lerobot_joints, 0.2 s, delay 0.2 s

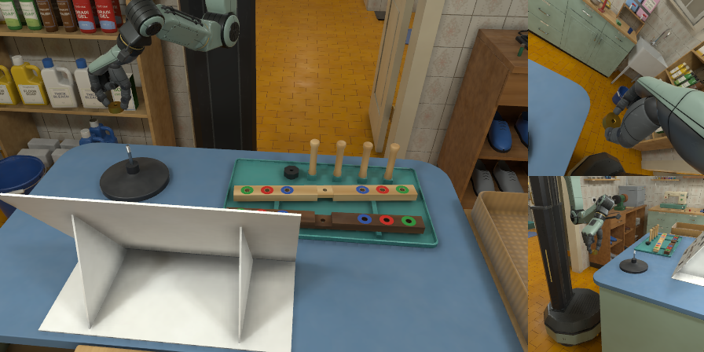R joints 42 2 116 -39 -106 65, 306 -363 955, -1 0 -100, -53 -85 1, 19, tips 20 30 148, 20 82 150, 8 54 76, -13 52 68. Torso joints 751. Camera 1379 -249 1480, -76 21 -61, 27 96 0
{"j1.pos": 41.8, "j2.pos": 1.9, "j3.pos": 115.6, "j4.pos": -38.7, "j5.pos": -106.4, "j6.pos": 64.8, "grip.pos": 17, "thumb_x.pos": 19.7, "thumb_y.pos": 29.5, "thumb_z.pos": 148.3, "index_x.pos": 20.1, "index_y.pos": 81.9, "index_z.pos": 149.8, "middle_x.pos": 8.3, "middle_y.pos": 54.3, "middle_z.pos": 76.1, "ring_x.pos": -13.5, "ring_y.pos": 51.9, "ring_z.pos": 67.7, "t1.pos": 751.2}

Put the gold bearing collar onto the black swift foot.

{"j1.pos": 37.7, "j2.pos": 5.9, "j3.pos": 116.7, "j4.pos": -35.4, "j5.pos": -103.5, "j6.pos": 52.5, "grip.pos": 4, "thumb_x.pos": 20.8, "thumb_y.pos": 46.6, "thumb_z.pos": 144.2, "index_x.pos": 22.9, "index_y.pos": 65.5, "index_z.pos": 145.6, "middle_x.pos": 8.3, "middle_y.pos": 53.5, "middle_z.pos": 76.6, "ring_x.pos": -13.5, "ring_y.pos": 52.0, "ring_z.pos": 67.7, "t1.pos": 751.3}
